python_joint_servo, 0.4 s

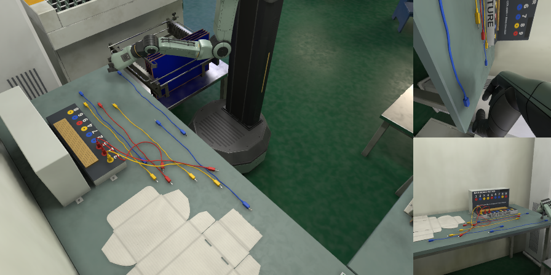R joints 27 -1 109 -22 -50 -41, 528 -333 810, 0 -79 -62, 100 0 0, 13, tips 22 34 129, 23 79 130, 8 52 90, -13 49 80. Torso joints 595. Base. Camera 999 916 1761, -41 -48 -78, -76 66 0
arm.servo_j([0.470, -0.026, 1.899, -0.379, -0.881, -0.709])
arm.gripper.move(0.013)
arm.move_thumb(0.022, 0.034, 0.129)
arm.move_index(0.023, 0.079, 0.130)
arm.move_middle(0.008, 0.052, 0.090)
arm.move_ring(-0.013, 0.049, 0.080)
torso.move(0.595)
base.move(0.000, 0.000, 0.000)

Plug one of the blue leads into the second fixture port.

arm.servo_j([0.470, -0.029, 1.877, -0.387, -0.857, -0.696])
arm.gripper.move(0.007)
arm.move_thumb(0.022, 0.038, 0.127)
arm.move_index(0.024, 0.074, 0.128)
arm.move_middle(0.008, 0.052, 0.089)
arm.move_ring(-0.013, 0.048, 0.079)
